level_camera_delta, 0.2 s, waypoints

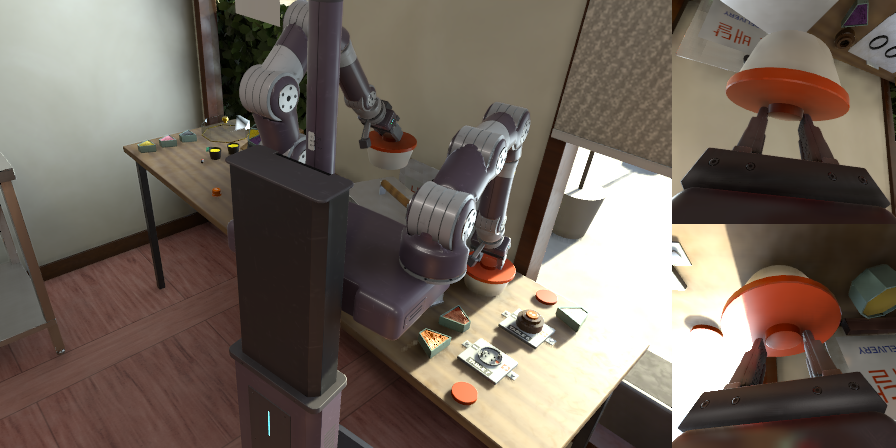R 482 855 1206, 28 86 42, -83 0 56, 52. L 180 555 1386, 46 65 61, -80 0 60, 44. Base. Camera 946, 2 53 85, 100 -5 0

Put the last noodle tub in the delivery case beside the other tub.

R499500498515500490500 L501500501500500500490 B500500500
